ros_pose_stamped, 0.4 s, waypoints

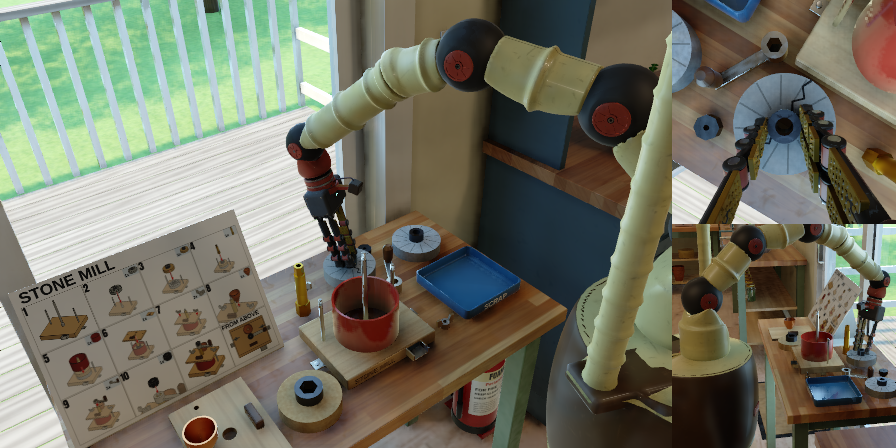R 531 439 86, -17 -23 -96, -81 58 0, 34. Camera -508 666 892, 81 -16 -56, -23 -97 -5
pose: {position: {x: 0.5307, y: 0.4386, z: 0.0856}, orientation: {x: 0.453, y: -0.880, z: 0.066, w: 0.130}}
gripper: {position: 0.0344}

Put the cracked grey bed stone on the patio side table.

pose: {position: {x: 0.5304, y: 0.4394, z: 0.0822}, orientation: {x: 0.453, y: -0.880, z: 0.066, w: 0.129}}
gripper: {position: 0.0225}
